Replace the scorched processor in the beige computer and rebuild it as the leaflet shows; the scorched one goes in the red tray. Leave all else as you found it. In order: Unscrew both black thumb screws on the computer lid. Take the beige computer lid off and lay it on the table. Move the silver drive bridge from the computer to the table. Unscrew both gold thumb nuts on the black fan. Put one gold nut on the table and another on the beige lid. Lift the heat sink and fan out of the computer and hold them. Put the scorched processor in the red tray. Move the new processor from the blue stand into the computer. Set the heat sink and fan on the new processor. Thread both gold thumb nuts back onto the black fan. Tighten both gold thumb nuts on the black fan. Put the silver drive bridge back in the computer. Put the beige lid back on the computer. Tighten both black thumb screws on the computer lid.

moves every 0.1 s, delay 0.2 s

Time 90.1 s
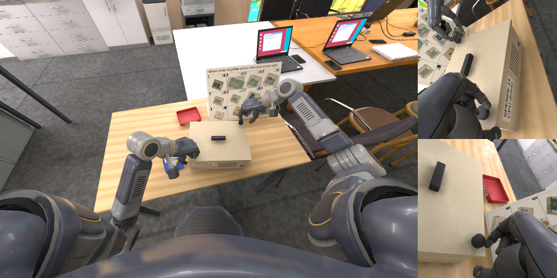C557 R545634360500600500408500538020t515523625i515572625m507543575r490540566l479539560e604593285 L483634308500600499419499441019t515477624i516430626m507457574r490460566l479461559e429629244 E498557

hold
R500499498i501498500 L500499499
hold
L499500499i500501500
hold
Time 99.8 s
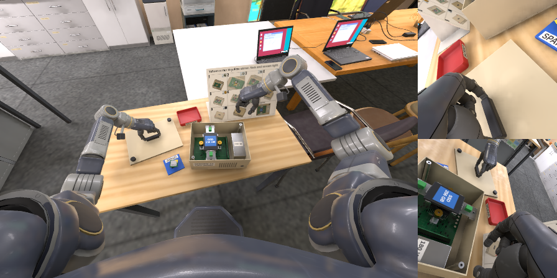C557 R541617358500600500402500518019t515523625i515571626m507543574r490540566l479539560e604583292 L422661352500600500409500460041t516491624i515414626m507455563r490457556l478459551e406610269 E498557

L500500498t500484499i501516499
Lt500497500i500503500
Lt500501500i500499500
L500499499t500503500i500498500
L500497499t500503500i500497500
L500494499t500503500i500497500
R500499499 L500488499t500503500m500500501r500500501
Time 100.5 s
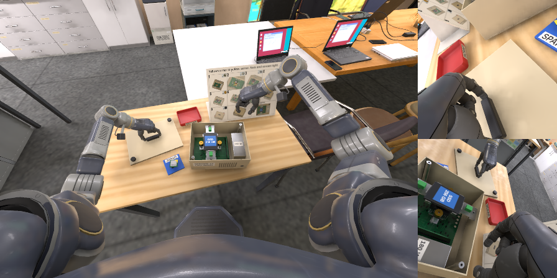C557 R541617358500600500402500518019t515523625i515571626m507543574r490540566l479539560e604583292 L422661352500600499409500460045t515494624i515412625m507455563r490457556l478459551e406610269 E498557

L500484499i500499500m500501505r500503503l500501504
L500488499m500500506r500502506l500501503
Lm500500506r500501504l501502506
Lm500500506r500500503l501501504
Lm500501505r500500502l500500503
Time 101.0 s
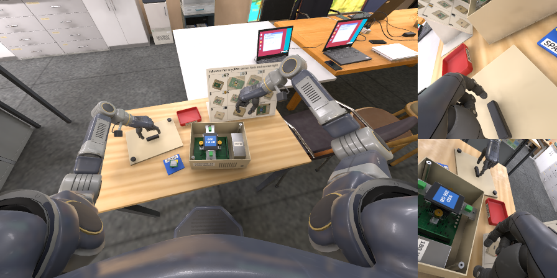C557 R541617358500600500402500518019t515523625i515571626m507543574r490540566l479539560e604583292 L422655352500600500409500460049t515497624i515409625m507456568r490460560l478460554e405609269 E498557

R499500499t500501500i500499500 L501497499t500496500i500504500r500500505l500500503
R490502497500498500500 L504487498t500489500i500511500
R478505495500496500500 L509476495500501500500t500489500i500511500
R465510494500495500500 L524475488500504500500t500489500i500511500m500500501
R456515493500494500500e481505514 L540479482500506500500t500490500i500512500
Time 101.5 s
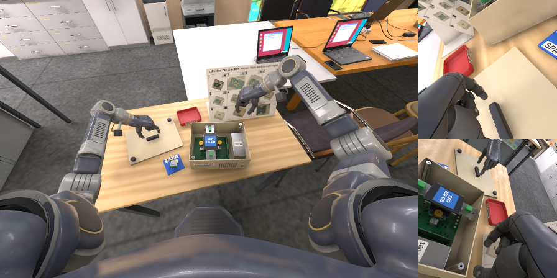C557 R538617358500600500401500516018t515524625i515570626m507543574r490540566l479539560e602584293 L423651352500600500408500460039t515491625i515416626m507457574r490460566l478461560e404609269 E498557

R453517492500493500500e478504516 L547482479500507499500t500491500i500505500e506508494
R453517492500493500500e475505516 L548482478500507499500t500493500i500506500e506506496
R452518492500493501500e472506515 L548482478500507500500t500497499i501507499m500500499r500500499l501500499
R455519492500493501500e472506514 L548482478500507500500t500499500i500503500m499500500r501500500l501500500
R470522495501495500500 L548483478500507499500t500493499i501507499m500500499r500500499l501500499
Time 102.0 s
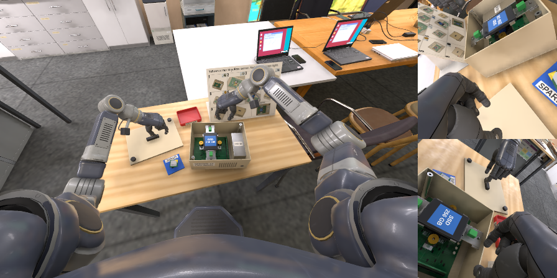C557 R513626354500600499400500504018t515524625i515570626m507543574r490540566l479539560e589587301 L446640342500600500404500471020t515478625i515428626m507457574r490460566l478461560e408613266 E498557

R485525497501498500500 L548483478499507499500t501485497i502513497m500500497r500500497l500500497
R495524498 L549485478499507500500t499500500i500498500m500500501r500500501l500501500
R500519498 L550489478500506500500i499494501r500500501l500500501
R501510499 L550494478500506500500t499509502
L550497477500507500500e513499513
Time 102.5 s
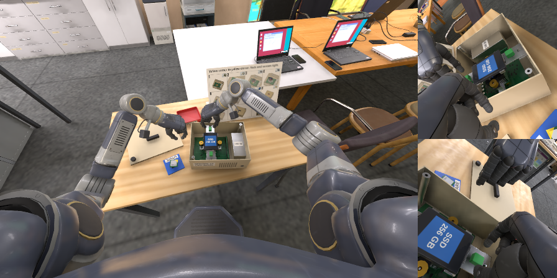C557 R502639352500600500400500497018t515524625i515570626m507543574r490540566l479539560e582592302 L473631330500600500401500484008t515470623i517437624m506457573r490460565l479461558e414615271 E498557

L550499477500507499500e514498514
L547501479500506499500
L535510484500505499500
R501499499 L521519490
L509522495501501500500
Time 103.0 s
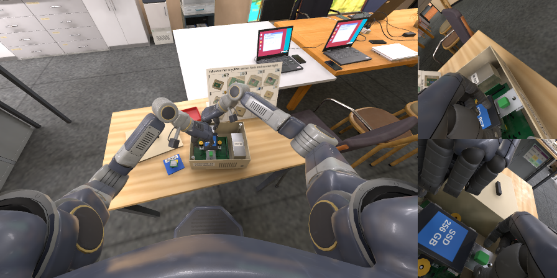C557 R502641353500600500400500498018t515524625i515570626m507543574r490540566l479539560e582593302 L500631319500600500400500496018t515477625i516431625m506457575r490460566l479461560e422615277 E498557

L501519498
L499511499
L499503500500500499500
hold
hold
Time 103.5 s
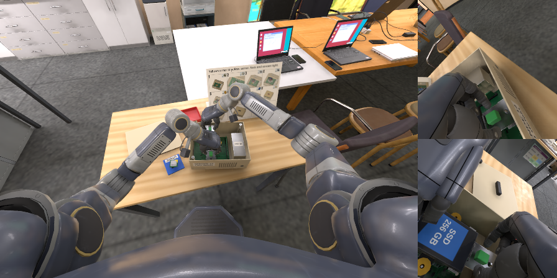C557 R502641353500600500400500498018t515524625i515570626m507543574r490540566l479539560e582593302 L503641318500600500400500497018t515477625i516431625m506457575r490460566l479461560e424618273 E498557

R501501499t500505500i500495500 L500501499t500494500i499504500
R501502500500499500500t500513500i500487500 L501503499t500486500i500512500
R501501500
Rt500506499i500495499m500500499 Lt501495499i501504499m500500499
Rt501510496i502491496m500500497r500501498l500500498 Lt501492497i501507497m500500498r500500498l500500498
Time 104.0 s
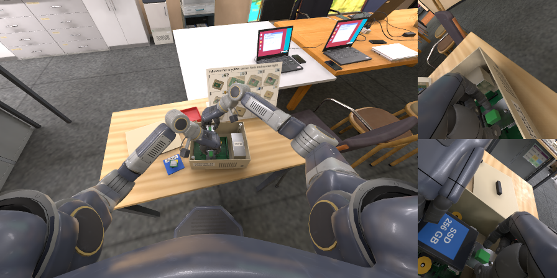C557 R502641353500600500400500497007t515531625i515563626m507543575r490540566l479539560e582593302 L503641318500600500400500498007t515469625i515437626m506457575r490460566l479461560e424619273 E498557

Rt502516494i503485494r500500497 Lt501486495i502513495m500500497r500500497
Rm500500497l501500497 Lt501485495i502515495m500500497l501500497
Rt501515495i502485495m500500497r500500497 Lt501485495m500500497r500500497
Rm500500497r500500497l501501497 Lm500500497r500500497l501499498
Rm500500497 Lm500500497l501500498
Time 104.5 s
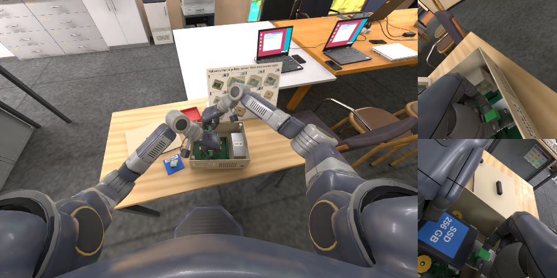C557 R502641353500600500400500497003t516534624i516560625m507544571r490540563l479539557e582593302 L503641318500600500400500498002t515466624i516441625m506457572r490460563l479461557e424619273 E498557

Rm500500497r500500497l500500498 Lm500500497r500500497l500500498
Rm500500497l500500498
R500498499 L500498499m500500497r500499497l500500498
R500491499m500500497r500501497l500501498 L500492499
R500484499 L500484499m500500497r500499498l500499498
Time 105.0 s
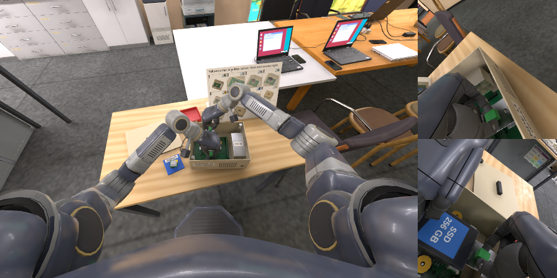C557 R502641353500600500400500497003t515534624i516560625m507544567r490540559l479540554e582593302 L503641318500600500400500497002t515466624i516440625m506456568r490460559l479460554e424619273 E498557

R500479498 L500479499
R503478498m500501498r499501499l500501499e505488504 L503478498m500499497r499499498
R518483498500499500500 L518484498500499500500
R534491497500498500500 L536491497500498500500r499499499l500499499
R542496496500498500500r500502499 L545496496500497501500e522489524
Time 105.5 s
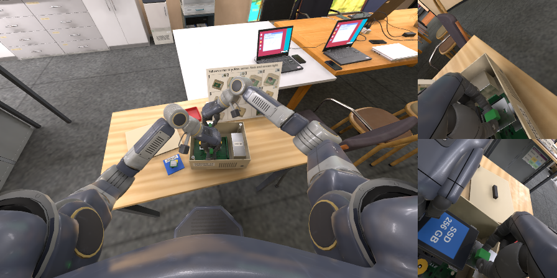C557 R504632353500600500400500496003t515534624i516560625m507544563r490541557l478541552e585589302 L505632318501600500400501497002t515466624i516440625m507456564r490458557l478459552e425615279 E498557

R544498495500497500500 L548498495500497500500e525489523
R544499495500497500500 L547499495500497500500
R543499496500497500500e519499485 L546500496
R543499496e518497486 L546499496501498499500
R543500496499498499500e516498486 L546499495501497499500
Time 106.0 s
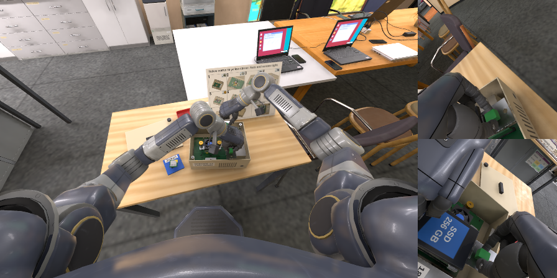C557 R527631351500600500400500492003t515534624i516560625m507545563r490543556l478542551e597590293 L530631316499600499400499492003t515466624i516440625m507455563r490458556l478458551e440609292 E498557

R543500495499497500500e514498488 L546500495500497499500
R542500496500497500500e513497488 L546501496500497499500
R540507496500497499500e509500489 L544507496501497500500
R536516496500497499500e506502491 L540516496501497500500
R528528497500497500500e501507493 L531528497500497499500
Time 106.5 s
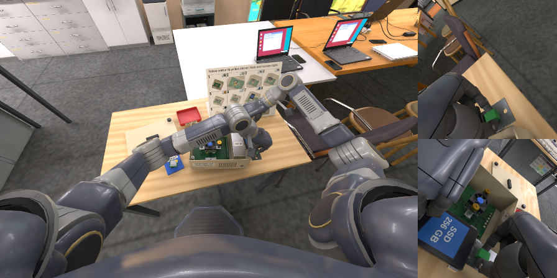C557 R551632349499600500401499487003t515534624i516560625m507545563r490543556l478542551e605589285 L556632314500600499401500487003t515466624i516440625m507455563r490458556l478458551e459602297 E498557

R520536498500497500500e496510496 L523537498500497499500
R515540498500497499500e494510499 L518542498501497499500
R514539498500497499500 L517541498501497499500
R512533498 L513536498
R508527498 L509528498501499500500
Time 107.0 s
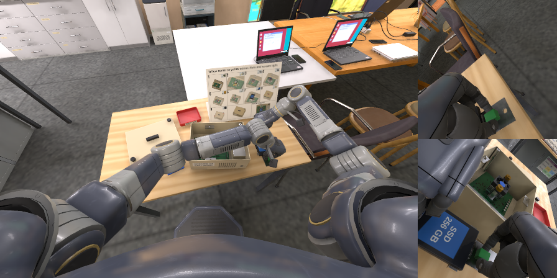C557 R565650348500600499402499481003t515534624i516560625m507545563r490543556l478542551e604595283 L571650314500600500402500482003t515466624i516440625m507455563r490458556l478458551e471604292 E498557

R503521499501499499500 L504522498
R500515499 L500518498
R499507499 L498510499
L498503499
R499499499500500500500
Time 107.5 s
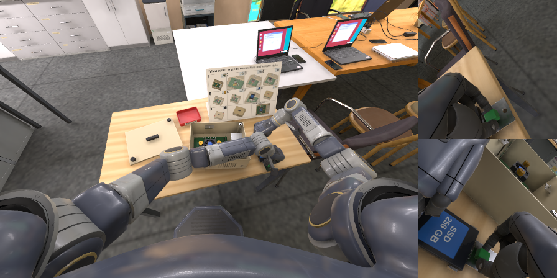C557 R568663348500600500402500480003t515534624i516560625m507545563r490543556l478542551e601598283 L575663313500600500402500480003t515466624i516440625m507455563r490458556l478458551e475605289 E498557

hold
hold
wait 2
L498499499
L497499498
hold
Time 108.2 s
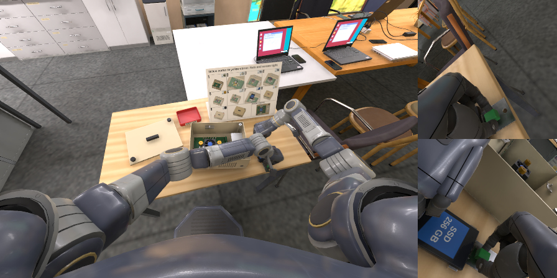C557 R568663348500600500402500480003t515534624i516560625m507545563r490543556l478542551e601598283 L575663313500600500402500480003t515466624i516440625m507455563r490458556l478458551e474605289 E498557

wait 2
R499499499t500508498i501493498 L499499499t501492498i501507498
R499500499t499500500i500499500 L499500499t501500500i500501500
Rt500498500i500501500 L499499499t500502500i500499500
R499496499t500497500i500503500 L499496499t500503500i500497500
R498486499t501497500i500504500 L497486500t500503500i500496500
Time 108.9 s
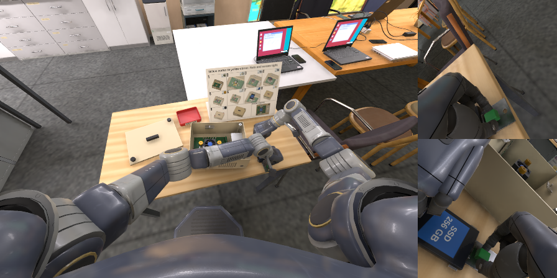C557 R568664348500600500402500480006t515533624i515561626m507545563r490543556l478542551e601598283 L575663313500600500402500480005t514467624i515439625m507455563r490458556l478458551e474606289 E498557

R497476499500502500500t500492500i499508500m500500502r500499502l500499501e508492498 L493473501t500508500i499492500m500500502r500501502l500501501
R493472497500509500500i500507500m500497504r500496503l500498504e512494491 L481464504t500508500m500503504r501503503l500501504
R488472496500515500500m499499507r500499505l500499503 L470461507i500495500m500501507r500501506l500501503
R485473496500517500500t500497500i500503500m499500506r500499503l501499505 L465460508t501503500i500498500m500500506r500501504l501501505e471497512
R484474496500518500500m500500506r500501505l501499504 L463460508m500500506r500500503e471495512
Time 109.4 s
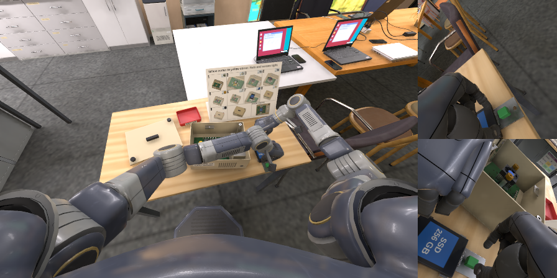C557 R565652347500600500400500492017t515524624i515569625m507543567r490540559l478540554e605596279 L567649315500600501402500480017t514476624i515431625m507457567r490460559l478460554e466605293 E498557

R485475495500518500500t500499500m500500505r500499505l501499504 L459464510m500500505r500500502l500500503
R485475495500518500500r500499505 L456471511499501500500m500500502r500500502l500500502
R485474496500518500500r500500502l500500502 L452481511m500499502r500500502l501501502
R484475496500518500500r500500501l500500501 L448491512r500500502l501501502
R482480495500518500500 L446497513r500500502
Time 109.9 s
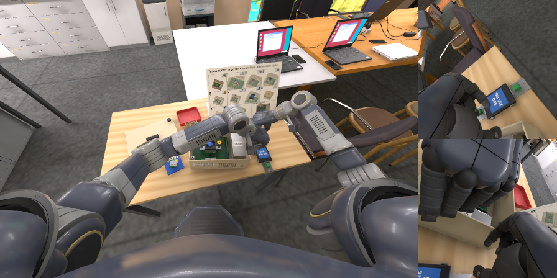C557 R557638346500600500403500526019t515523624i515571625m506543574r490540566l479539559e609598271 L545632321501600500402501481018t515477624i515430625m507457573r490460564l478460558e449606295 E498557

R478485494500518500500e502500495 L446500513e465507489
R475491494500518501500e500502497 L446500513
R473495493500518501500 L446500513
R471498492500518500500 L447500513500501501500
R471499493500518500500 L448500513
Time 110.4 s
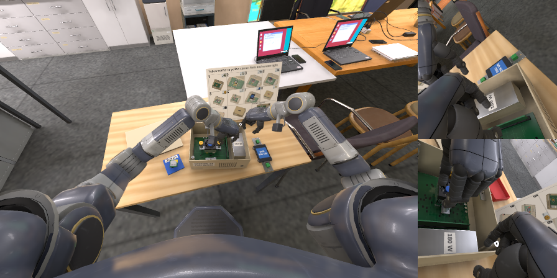C557 R546631343500600500418500557019t515523624i515571625m506543574r490540566l479539560e610599268 L515631329501600500402501481019t515477624i515430625m507456574r490460566l479461560e430611287 E498557

R471500493500518500500 L449505513
R471500493500518500500 L454511512
R470500492500518500500 L471522507
R471499492500518500500 L490530501
R472499493500518500500e480507519 L499528499e501506490
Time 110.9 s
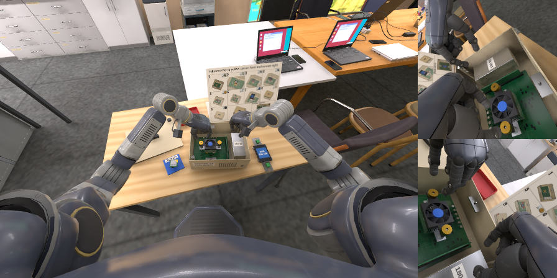C557 R530631339500600500442500581019t515523624i515571625m506543574r490540566l479539560e604604272 L491637335500600500402500482019t515477624i515430625m507456574r490460566l479461560e421614278 E498557

R472501493500518500500e477506521 L500521499
R474507493500517500500 L500511499500500500500
R478514494500515500500 L500503499
R487522497500509500500
R496528498
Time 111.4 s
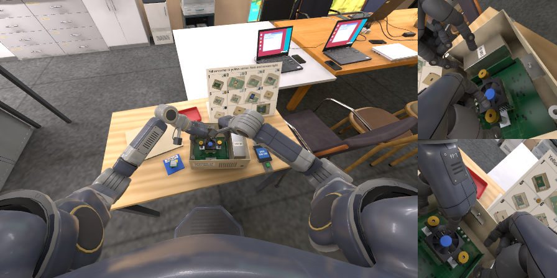C557 R515634336500600500471500596019t515523624i515571625m506543574r490540566l479539560e591610281 L491646335500600500402500482019t515477624i515430625m507456574r490460566l479461560e421617274 E498557

R501526499e501507488
R501520499
R500511499
hold
hold
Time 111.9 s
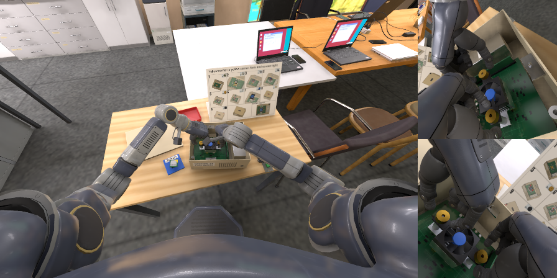C557 R514646336500600500473500596019t515523624i515571625m506543574r490540566l479539560e590614276 L491646335500600500402500482019t515477624i515430625m507456574r490460566l479461560e421617274 E498557

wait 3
R501499500 L501499499
hold
L501500500
hold
hold
